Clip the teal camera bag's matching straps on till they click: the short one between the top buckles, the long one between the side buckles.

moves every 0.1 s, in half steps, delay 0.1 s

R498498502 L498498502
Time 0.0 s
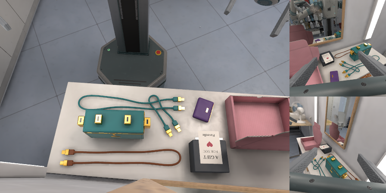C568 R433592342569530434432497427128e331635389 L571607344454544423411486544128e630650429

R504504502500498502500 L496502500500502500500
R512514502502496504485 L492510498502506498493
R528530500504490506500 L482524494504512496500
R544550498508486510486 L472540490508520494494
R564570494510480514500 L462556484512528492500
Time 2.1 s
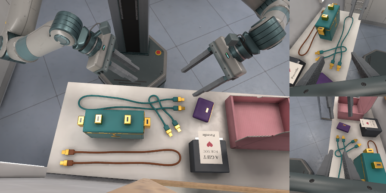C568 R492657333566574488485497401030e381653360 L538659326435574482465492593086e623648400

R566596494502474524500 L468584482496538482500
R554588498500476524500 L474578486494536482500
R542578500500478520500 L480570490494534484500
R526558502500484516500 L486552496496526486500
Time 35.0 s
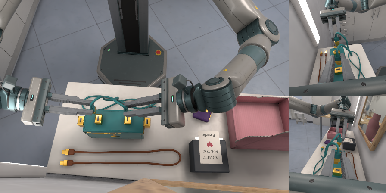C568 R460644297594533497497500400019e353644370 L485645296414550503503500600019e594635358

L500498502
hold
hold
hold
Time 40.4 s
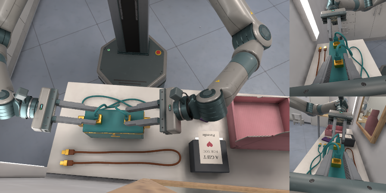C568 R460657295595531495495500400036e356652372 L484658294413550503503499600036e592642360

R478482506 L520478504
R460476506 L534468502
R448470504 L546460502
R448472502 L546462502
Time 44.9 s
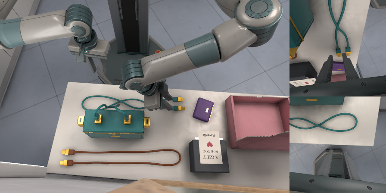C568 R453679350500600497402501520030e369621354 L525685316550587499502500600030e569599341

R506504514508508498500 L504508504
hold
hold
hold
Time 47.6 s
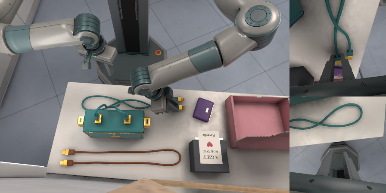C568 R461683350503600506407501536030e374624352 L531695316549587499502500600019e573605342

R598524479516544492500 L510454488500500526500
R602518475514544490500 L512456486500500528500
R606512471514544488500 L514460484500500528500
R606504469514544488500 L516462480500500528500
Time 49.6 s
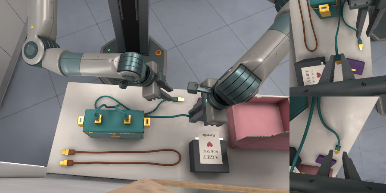C568 R526687326555583499501500600030e409647351 L541670298482598500503500600019e607600364

hold
R498498502
hold
hold
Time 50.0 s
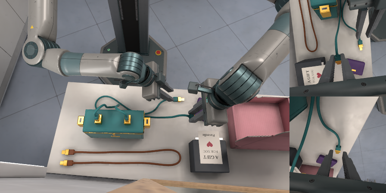C568 R526687326555583499502500600030e409648351 L540670298481598500503500600019e607600364

hold
R498498502
R496498502
hold
hold
R498498502
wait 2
R506506502e510498506 Le496494494
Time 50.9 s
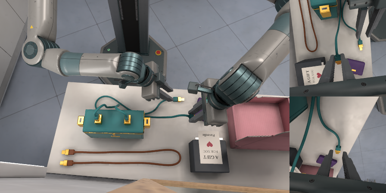C568 R526688326555583499502500600030e409648351 L540670298481598500503500600019e607600364

R514518504
R522530504
R526540506
R522538504498502500500
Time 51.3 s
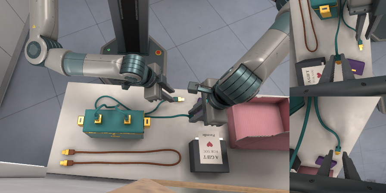C568 R528691326555583499502500600030e411648352 L540670298481598500503500600019e607599364

R516536502
R508528502
R504522502 L498496502
R502514502
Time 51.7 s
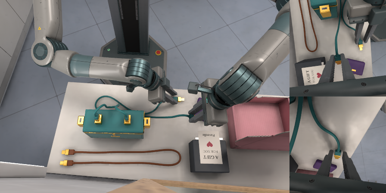C568 R531697326555583498503500600030e414651354 L540670298481598500503500600019e607599364

hold
hold
R498498502500500500470
hold
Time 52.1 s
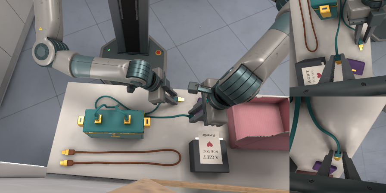C568 R532699326555583498503500600025e414652354 L540670298481598500503500600019e607599364

R498500502
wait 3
R498492502 L496496502500500502500
R496480504500498500500 L494496502
R490458506500494502500 L488492502500500506500
R482438510500488504500 L482488500500500508500
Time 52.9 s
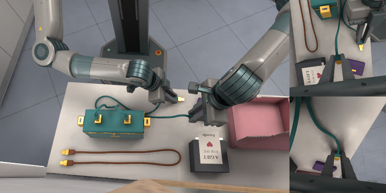C568 R532699326555583498503500600018e414652354 L540670298481598500503500600019e607599364

R472422514500480510500 L476486500500500512500
R464416518498472514500 L474484500500500512500
R460422520498464518500 L474484500500500512500
R456432520496460520500 L476484500500500512500
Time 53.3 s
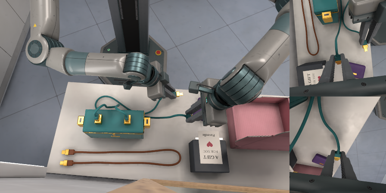C568 R529688327552585502495500600018e413644351 L537669297476597501503500600019e607600364

R454442518496458522500 L478486500500500512500
R452450516494456522500 L480486500500500510500
R450454514492456520500 L480488502500500510500
R446456510492456520500 L480486502500500508500
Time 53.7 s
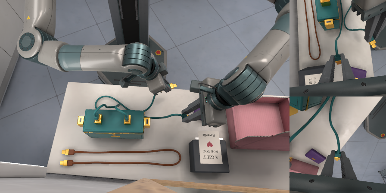C568 R520676331538592512468501595018e415632347 L533666297468595501503500600019e607601364

R442456508490458518500 L478486502500500510500
R440454506488458518500 L478484500500500510500
R436456506488458518500 L478484500500500510500
R432456502486456518500 L478484500500500510500
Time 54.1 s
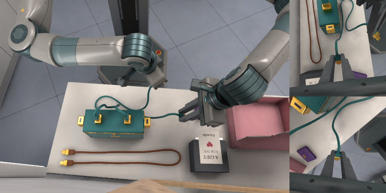C568 R511669332524596515445501584018e414622345 L530664297463593501503500600019e607601364

R428456500486456518500 L476484500500500510500
R426456496484456516500 L474482500500500510500
R426458492484458514500e466446498 L474480500500500512500
R424460489482458512500e458430498 L474480500498500512500
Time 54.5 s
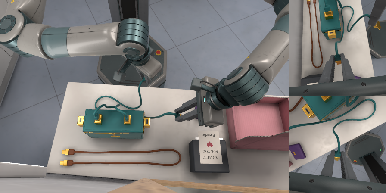C568 R499662332511599511425501566018e411613344 L526662297457590502503499600019e606602364

R424462485482458512500e452428502 L474482500500500512500
R424466483482458512500e452446504 L474484502500500512500e496510496
R426468478482456510500 L474482500500500512500
R428468474480456508500 L474480498500500512500
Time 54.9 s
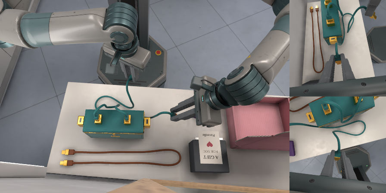C568 R486656330502600501411501545018e403602344 L522660296451587502503500600019e606603363

R430472472480458506500 L474482500500500512500
R432474470478458506500 L474482502500500512500
R436476466478458504500 L476482502500500512500
R440480468480460502500 L478484500500500510500
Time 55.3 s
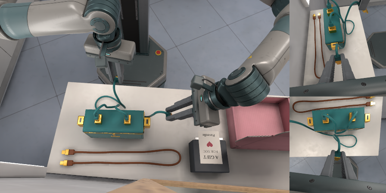C568 R474651325498599489402501521018e393597346 L518656296445584502503500600019e606603363

R458486478486472502500 L484488500500498508500
hold
hold
hold
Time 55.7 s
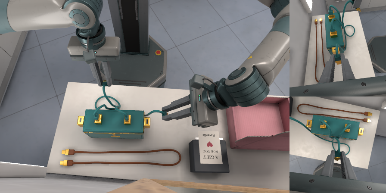C568 R467648320500598480400500502018e384596348 L515655296441581502502499600019e606604363

hold
hold
R496498502
hold
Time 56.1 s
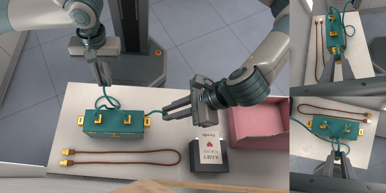C568 R467648320500598480400500502018e384596348 L515655296441580502502499600019e606604363

R496498502 L496498504
hold
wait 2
R480494488492484498500 L492494502500500502500
R462490476486470498500 L484488500500500506500
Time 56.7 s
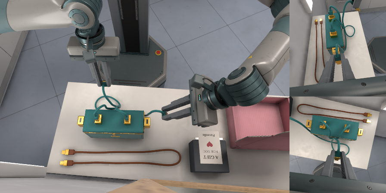C568 R466648320500598480400500502018e384596348 L515655296441581502502499600019e606604363

R450486466480460496500 L478486500500500510500
R448488462478458496500 L476484500500500512500
R452490462478458494500 L478486502500500512500
R458492464478456494500 L482488502500500512500
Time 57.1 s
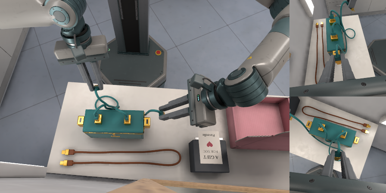C568 R459647315506595471402501482018e373597352 L512653296437578502502499600019e606605363

R460492464480456492500 L482488502500500512500
R462494466480456492500 L482488500498500512500
R466496466480458490500 L482490500500500510500
R468498468480458488500 L482490502500500510500
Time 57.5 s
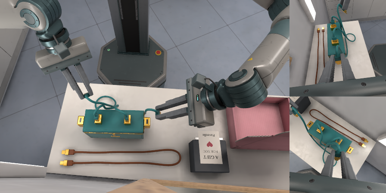C568 R452646308519591463410501457018e360601358 L509651296432573502502499600019e606607363

R472500470482458486500 L482490502500500510500
R474500472482458486500 L484492502500500512500
R478500474482458484500 L484494502500500512500
R480504476484456484500 L486496500500500512500
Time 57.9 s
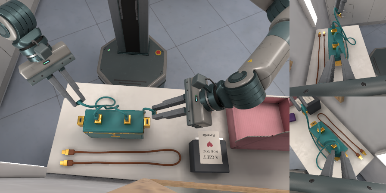C568 R448646303535585460424501435019e349607365 L506650296427569502502499600019e606609363

R482504480486456482500 L488494500500500512500
R484506482486456482500e466538532 L488496502500500510500
R486506486486458480500 L490498502500500510500
R490508490488458480500 L490498504500500510500
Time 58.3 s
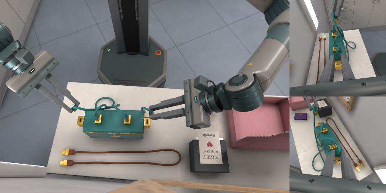C568 R444647299553577464443501418019e341614372 L504650295423564502502499600019e606612363

R492508492490458480500 L492500502500500512500
R494510496492456480500 L492502502500500512500
R496512498492456480500 L494502502500500512500
R498512502494456478500 L494502502500500510500
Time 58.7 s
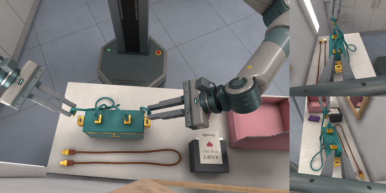C568 R443649297569568475466501406019e339622375 L503650295419558503502499600019e606615364

R498510506494460480500 L496504504500500510500
R498508508496466482500 L496504504500500508500
R500506508496474486500 L498504504500500506500
R500504506498482490500
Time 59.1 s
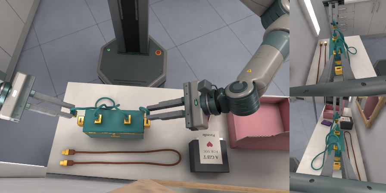C568 R442651297581558491489500401019e343629373 L502651295416554503503499600019e607618365

hold
R500500504 L498498502
R500498504500498500500
R500498502
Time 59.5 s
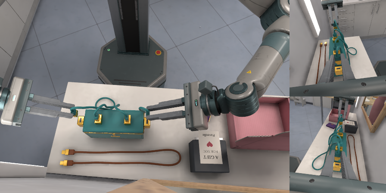C568 R442652297584555497497500400019e345632372 L502651295415552503503499600019e607619365

hold
hold
hold
hold
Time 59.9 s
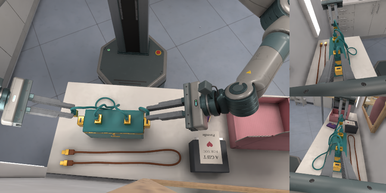C568 R442652297584555498498500400019e345632372 L502651295415552503503499600019e607619365

R502498504 L502498504
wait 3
R500498502
hold
hold
R500506500 L498506500498500502500e494500494
